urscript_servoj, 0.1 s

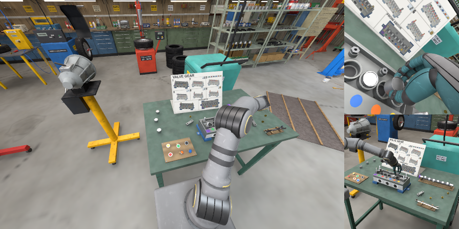R joints 28 36 -37 83 61 54 -77, 438 -376 123, 0 0 -100, 99 -17 0, 22, tips 12 20 104, 20 54 106, 5 55 105. Torso joints 537. Base. Camera 19 138 653, 70 -18 -70, -24 -97 0
servoj([0.4834, 0.6201, -0.6397, 1.4489, 1.0595, 0.9392, -1.3388])
rq_move(186)
set_thumb([0.012, 0.020, 0.104])
set_index([0.020, 0.054, 0.106])
set_middle([0.005, 0.055, 0.105])
set_torso([0.537])
set_base([0.000, 0.000, 0.0000])

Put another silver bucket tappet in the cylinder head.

servoj([0.4923, 0.6250, -0.6274, 1.4595, 1.0804, 0.9307, -1.3579])
rq_move(234)
set_thumb([0.014, 0.037, 0.100])
set_index([0.018, 0.044, 0.103])
set_middle([0.005, 0.049, 0.103])
set_base([0.000, 0.000, -0.0002])
